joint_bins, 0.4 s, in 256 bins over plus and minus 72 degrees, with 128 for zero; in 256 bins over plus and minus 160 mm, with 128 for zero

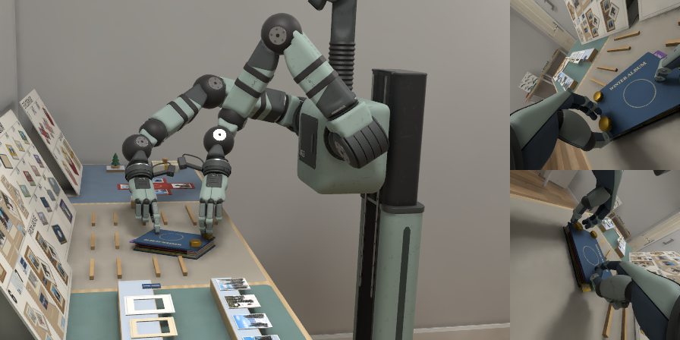R joints 108 -4 40 62 -7 -41 -74, 539 119 21, 0 11 -99, -7 99 11, 0, tips 28 66 79, 24 93 101, 5 34 54, -8 31 49. L joints 148 -10 24 124 45 -23 84, 417 211 46, 1 0 -100, -24 -97 0, 31, tips 12 -17 105, 20 -61 105, 5 -61 105, -8 -34 56. Torso joints 607. Base. Camera 655 1667 469, -22 -96 -19, -97 22 3

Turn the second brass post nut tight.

127 128 128 127 128 128 128 0 128 128 128 128 128 128 128 128 128 128 128 128 128 128 128 128 128 128 128 98 128 128 128 128 128 128 128 128 128 128 128 128 128 128 128 128
